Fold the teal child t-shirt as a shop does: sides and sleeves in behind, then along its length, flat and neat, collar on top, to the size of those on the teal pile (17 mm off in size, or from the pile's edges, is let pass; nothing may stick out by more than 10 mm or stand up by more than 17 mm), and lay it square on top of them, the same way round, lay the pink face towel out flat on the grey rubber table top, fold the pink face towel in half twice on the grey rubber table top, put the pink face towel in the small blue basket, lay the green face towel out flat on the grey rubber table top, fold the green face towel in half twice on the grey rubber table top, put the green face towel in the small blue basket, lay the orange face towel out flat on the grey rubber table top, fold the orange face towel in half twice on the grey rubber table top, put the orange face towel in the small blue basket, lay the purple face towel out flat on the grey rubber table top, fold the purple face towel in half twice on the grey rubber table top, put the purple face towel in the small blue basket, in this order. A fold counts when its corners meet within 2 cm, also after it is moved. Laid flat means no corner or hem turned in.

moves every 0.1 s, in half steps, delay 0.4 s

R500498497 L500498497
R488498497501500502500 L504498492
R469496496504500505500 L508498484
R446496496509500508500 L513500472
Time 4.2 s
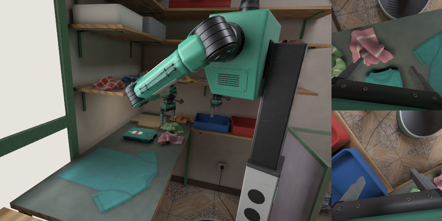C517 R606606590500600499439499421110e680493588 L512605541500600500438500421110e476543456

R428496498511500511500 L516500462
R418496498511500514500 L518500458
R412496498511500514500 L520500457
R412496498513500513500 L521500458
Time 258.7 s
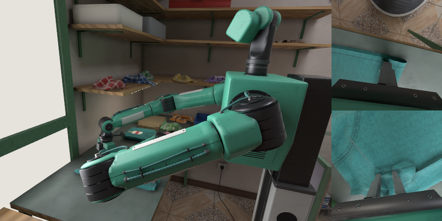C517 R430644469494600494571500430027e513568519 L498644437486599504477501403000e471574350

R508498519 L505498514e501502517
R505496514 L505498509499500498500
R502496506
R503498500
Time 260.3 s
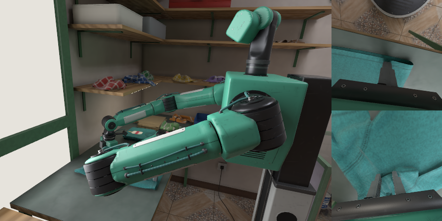C517 R432643475494600494571500430027e515568524 L499643441487599503477500403000e471574356

R524476524491526505500 L492476519501502504500
R529480531490526503504 L492480522501500504507
R535484539490526503500 L487484523501500504500
R538486542490524503500 L486488524501500504504
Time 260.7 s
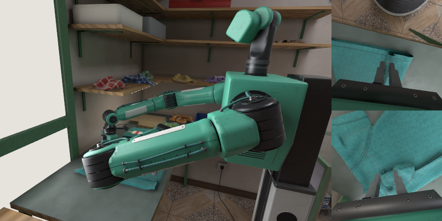C517 R433636476493599492567499426031e517564528 L498636443485599504477500403011e470570358

R533492535492520503500 L489492521501500504500
R524496524496514501500 L492494516
R514498512 L495498506501500502500
hold
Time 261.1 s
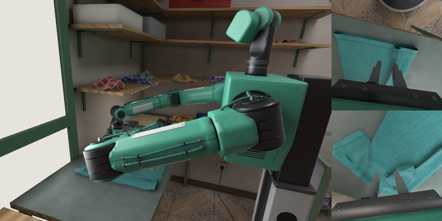C517 R439631484487598486550494413035e525563540 L495631448481598504476500403026e469568361

R502498496500500500500
L503498498
hold
hold
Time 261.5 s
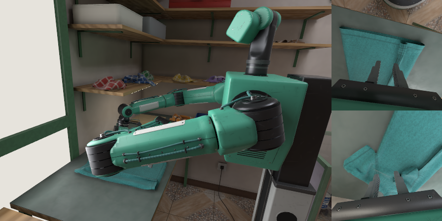C517 R444630490485598484540491409035e532564547 L493630452479598505476500403030e469567364

R490496477504494502503 L505496504498502501500e499492511
R477492454507488502504 L510496510497504500505
R468492436510482503500e447490445 L519496518496504501500
R463496430511478501503e440488433 L530496525494506502508
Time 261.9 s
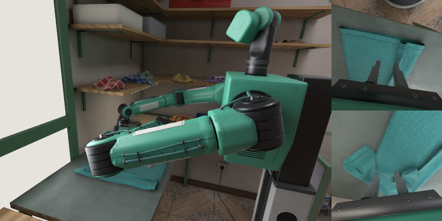C517 R444630489485598484540491409035e532564547 L493630452479598505476500403030e469567364

R465510436510476500500 L540496535493506501500
R473528450509478498500 L544496537493502501500
R483538465506484498500 L543498532494500502500
R491538479503490498500 L534498524
